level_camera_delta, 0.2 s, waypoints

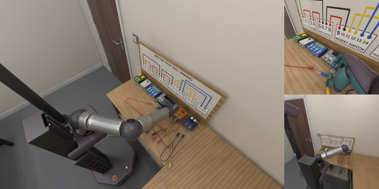R 87 949 584, -41 87 27, 55 0 84, 10, tips 18 29 107, 17 65 108, 7 43 74, -10 40 66, -22 39 60. Base. Camera 1862, -6 80 60, 100 7 0

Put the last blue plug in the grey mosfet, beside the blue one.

R500503501500500500501t500500500i500500500m500500500r500500500l500500500 B500500500
